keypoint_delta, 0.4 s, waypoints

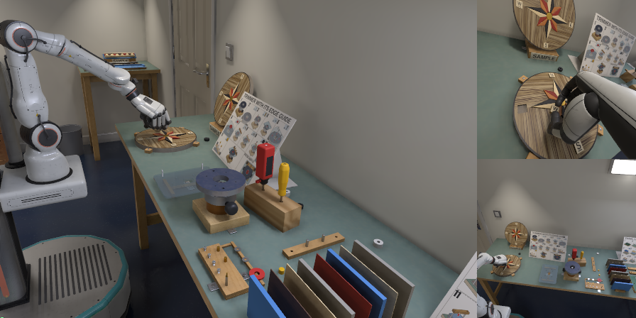R -367 571 1564, 3 98 20, 98 0 -18, 5, tips 24 48 155, 25 85 157, 9 62 94, -15 59 84, -31 57 77. Base. Camera 1434, 2 41 91, 100 -4 0

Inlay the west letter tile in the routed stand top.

R504500558479498496469499515t501503499i501496499m500500500r500500500l501500500 B500500500
